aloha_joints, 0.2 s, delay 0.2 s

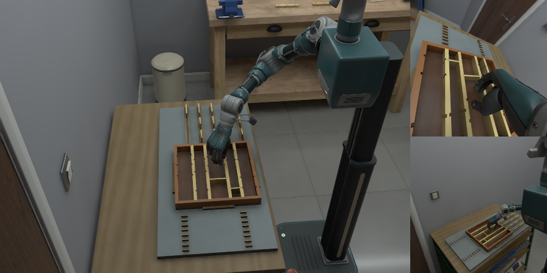R joints 30 39 -61 105 45 -48 0, 457 -17 911, 2 3 -100, 58 82 4, 22, tips 15 29 124, 24 65 125, 6 65 125, -10 41 65, -21 39 59. Torso joints 863. Base. Camera 574 1251 2147, -3 -75 -66, -100 6 -2
[0.531, 0.685, -1.059, 1.829, 0.794, -0.839, -0.002, 0.23, 0.015, 0.029, 0.124, 0.024, 0.065, 0.125, 0.006, 0.065, 0.125, -0.010, 0.041, 0.065, -0.021, 0.039, 0.059, 0.863, 0.000, 0.000, 0.000]

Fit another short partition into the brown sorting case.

[0.399, 0.800, -0.878, 1.850, 0.564, -0.866, 0.405, 0.23, 0.015, 0.029, 0.124, 0.024, 0.066, 0.125, 0.006, 0.065, 0.125, -0.010, 0.040, 0.065, -0.021, 0.039, 0.059, 0.864, 0.000, 0.000, 0.000]
